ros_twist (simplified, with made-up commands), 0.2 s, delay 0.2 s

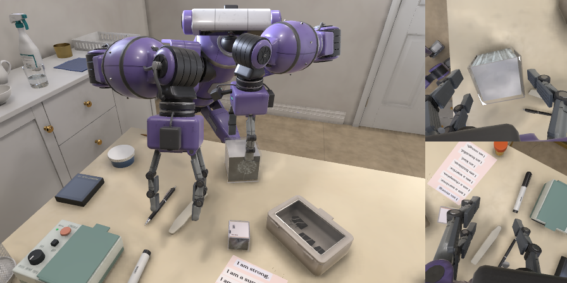R 747 -440 891, 34 -21 -92, -53 -85 0, 70. L 597 -187 857, 0 0 -100, 92 -39 0, 112. Camera 1108 -547 1274, -74 38 -55, 46 89 0

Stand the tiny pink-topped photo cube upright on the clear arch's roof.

right_twist: {linear: {x: 0.086, y: 0.190, z: -0.055}, angular: {x: 0.00, y: 0.00, z: 0.00}}
right_gripper: {position: 0.070}
left_twist: {linear: {x: -0.056, y: 0.199, z: 0.016}, angular: {x: 0.00, y: 0.00, z: 0.00}}
left_gripper: {position: 0.112}
